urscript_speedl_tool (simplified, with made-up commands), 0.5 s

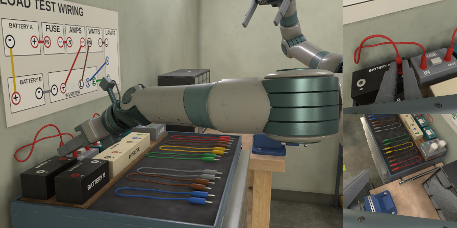R 349 -84 1367, -46 76 -45, -69 0 72, 128. L -264 252 806, -77 50 39, 45 0 89, 11. Base. Camera 344, 0 20 98, 100 1 0

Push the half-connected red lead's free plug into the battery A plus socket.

right: speedl(in_tool([-0.001, 0.000, 0.000, 0.00, 0.00, 0.00]), a=5)
right: rq_move(0)
left: speedl(in_tool([-0.008, 0.001, 0.004, 0.00, 0.00, 0.00]), a=5)
left: rq_move(254)
set_base([0.000, 0.000, 0.000])
